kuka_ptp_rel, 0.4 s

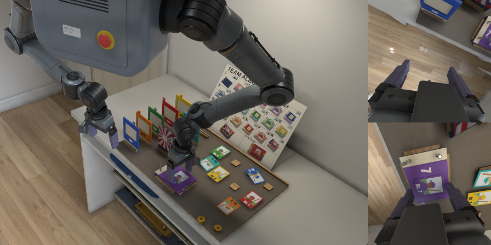R joints 36 43 -111 103 -32 -48 67, 158 -196 53, -1 0 -100, 90 -43 -1, 83. L joints 24 38 -114 124 12 -82 85, 93 85 165, 17 -3 -99, -22 -98 0, 94. Torso joints 719. Base. Camera -803 -502 1053, 76 24 -60, 36 -93 8

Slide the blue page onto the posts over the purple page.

R: PTP_REL {A1 5.33, A2 5.25, A3 4.77, A4 17.58, A5 -20.69, A6 -4.87, A7 17.65}
R: GRIP(42.7)
L: PTP_REL {A1 0.08, A2 0.09, A3 -0.04, A4 0.19, A5 0.00, A6 -0.11, A7 0.00}
SET_torso({t1 -0.9})
